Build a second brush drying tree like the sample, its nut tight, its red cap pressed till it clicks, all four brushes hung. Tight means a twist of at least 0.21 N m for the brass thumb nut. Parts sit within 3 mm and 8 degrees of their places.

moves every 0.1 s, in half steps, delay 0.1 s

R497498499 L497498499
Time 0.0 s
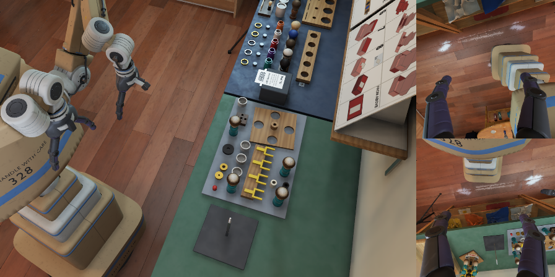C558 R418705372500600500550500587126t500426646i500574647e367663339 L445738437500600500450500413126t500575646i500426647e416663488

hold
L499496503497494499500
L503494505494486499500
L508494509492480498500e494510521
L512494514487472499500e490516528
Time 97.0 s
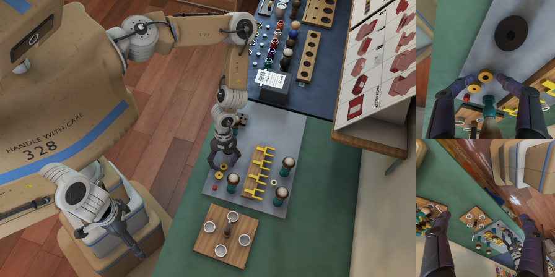C558 R459721321519598510455500589126t500426646i500574647e405628285 L524782400506597477597500524040t500528646i500472647e527671453

hold
L497496499t500495500i500505500
hold
Lt500495500i500505500
Lt500495500i500505500
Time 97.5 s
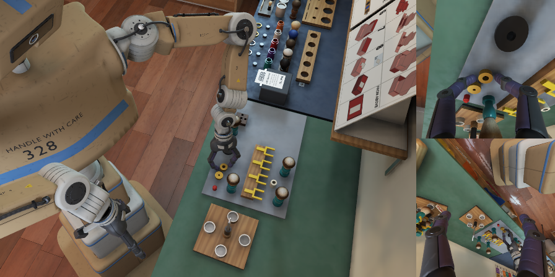C558 R459721321519598510455500589126t500426646i500574647e405628285 L524782400506597477597500524031t500524646i500476647e527671453

Lt500495500i500505500
Lt500495500i500505500
Lt500500501i500502500
Lt500497499i500505498
Lt500494497i500510496
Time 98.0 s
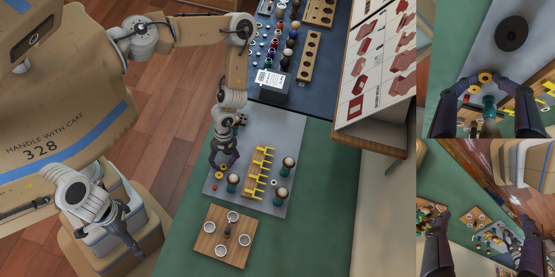C558 R459721321519598510455500589126t500426646i500574647e405628285 L524782400506597477597500524024t500520647i500480647e527671453

Lt500491496i500513495
hold
hold
L497474499
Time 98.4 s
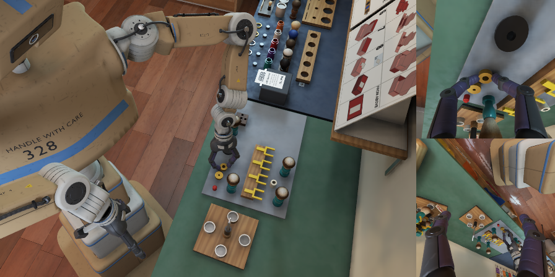C558 R459721321519598510455500589126t500426646i500574647e405628285 L524782400506597477597500524021t500519645i500481646e527671453

L497450499
L497426499
L498408497
L496402479
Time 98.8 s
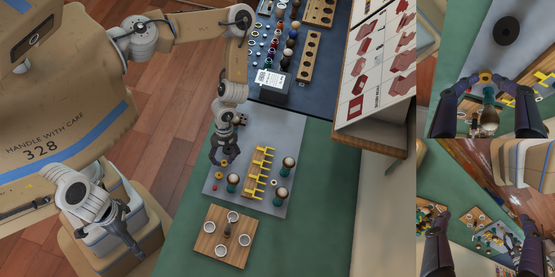C558 R459721321519598510455500589126t500426646i500574647e405628285 L524768400506597476597500524021t500519645i500481646e524664460

L497406456
L500426431501502502500
L500446409e539488414
L499456397500504500500e539482395
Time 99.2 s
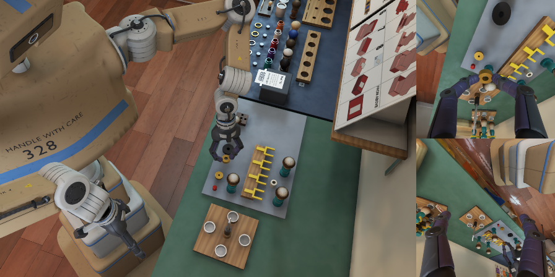C558 R459721321519598510455500589126t500426646i500574647e405628285 L524752386505597476597500523021t500519645i500481646e529661451

L498460396e529482392
L498460398502502499500
L496462400500502500500
L496462397500504500500
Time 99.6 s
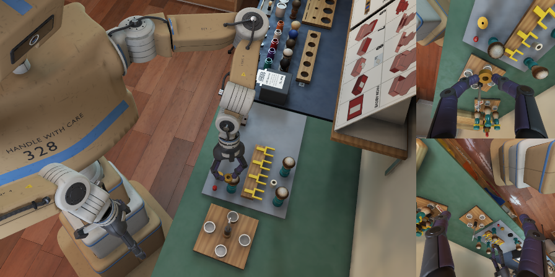C558 R459721321519598510455500589126t500426646i500574647e405628285 L525744363505597476598500521021t500519645i500481646e534657428

L498462398
L498464406
L498468413499502498500
L497488442
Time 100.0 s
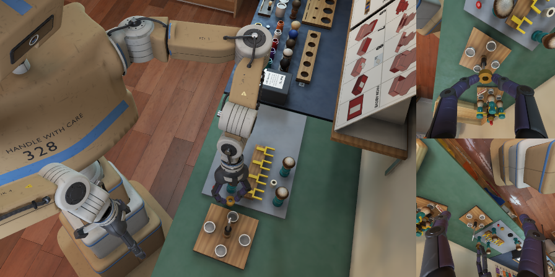C558 R459721321519598510455500589126t500426646i500574647e405628285 L525738344504597477598500519021t500519645i500481646e532653408

L497510473
L497512492
hold
hold
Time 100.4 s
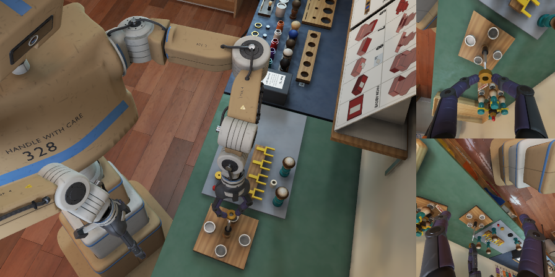C558 R459721321519598510455500589126t500426646i500574647e405628285 L525739338505597476598500519021t500519645i500481646e531654405

hold
hold
hold
hold
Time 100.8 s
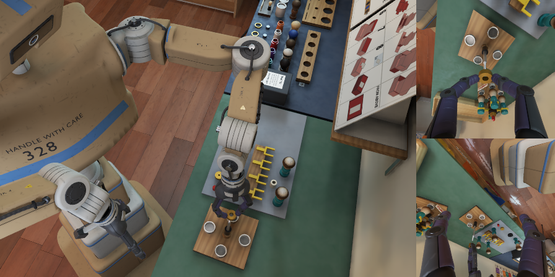C558 R459721321519598510455500589126t500426646i500574647e405628285 L525739338505597476598500519021t500519645i500481646e531654405

L496508501501500502500
L496520501
L496524501
L497524499500500500500
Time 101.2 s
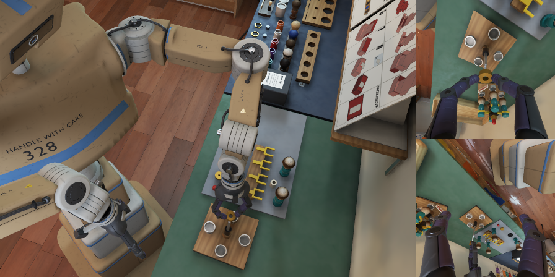C558 R459721321519598510455500589126t500426646i500574647e405628285 L525743338504597477598500519021t500519645i500481646e531657404

L496526501
L496526501
L496522501e497508492
L497514499
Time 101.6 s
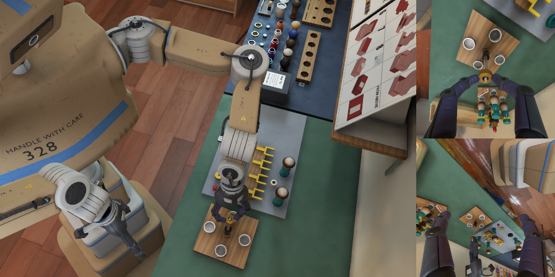C558 R459721321519598510455500589126t500426646i500574647e405628285 L525750338504597477598501518021t500519645i500481646e531660403

L498508501
L497506502
L497502502
hold
